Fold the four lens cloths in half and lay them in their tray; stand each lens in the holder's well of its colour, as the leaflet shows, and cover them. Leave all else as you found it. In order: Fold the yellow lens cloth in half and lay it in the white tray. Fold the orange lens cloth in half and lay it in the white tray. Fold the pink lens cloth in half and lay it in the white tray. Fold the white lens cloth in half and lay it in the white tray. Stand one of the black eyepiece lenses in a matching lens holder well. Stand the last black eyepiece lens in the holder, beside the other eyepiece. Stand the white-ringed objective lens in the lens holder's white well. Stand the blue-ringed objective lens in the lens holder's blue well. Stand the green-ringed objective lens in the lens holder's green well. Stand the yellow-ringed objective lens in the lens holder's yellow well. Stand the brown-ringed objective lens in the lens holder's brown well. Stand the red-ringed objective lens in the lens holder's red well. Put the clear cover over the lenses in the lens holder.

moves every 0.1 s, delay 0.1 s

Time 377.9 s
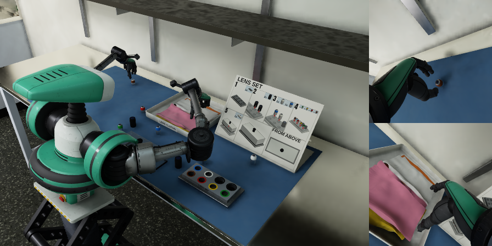C534 R517707582499600504551497586096t515487623i524606624m507606625r490540566l479539560e516675476 L419710696502600508478509403042t515481624i524424625m506424625r490460566l478461560e371679596

L500503500
hold
hold
L500501501m500501500
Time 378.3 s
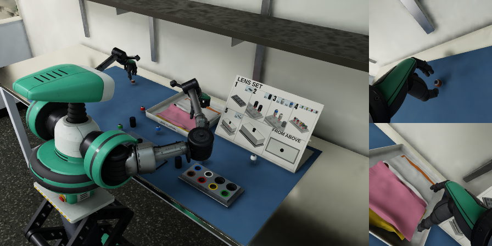C534 R517707582499600504551497586096t515487623i524606624m507606625r490540566l479539560e516675476 L420711697502600508478509403042t515482624i524424625m506424625r490460566l478461560e371680596

L500503502m500499500
L501505502t500499500i500501500m500501500
L501506502m500499500
L500508502t500495500i500502500m500502500r500500499l501500499
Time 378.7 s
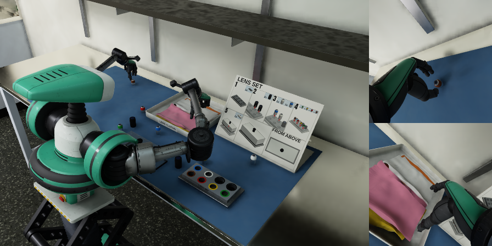C534 R517707582499600504551497586096t515487623i524606624m507606625r490540566l479539560e516675476 L420713697502600508478509403041t515481624i524425625m506424625r490460566l478461560e372680596

L500508501t500499500r499500500l501500500
L500509501t500496500i500502500m500502500r500500499
L500508500t500501500i500501500r500500501
L500508500
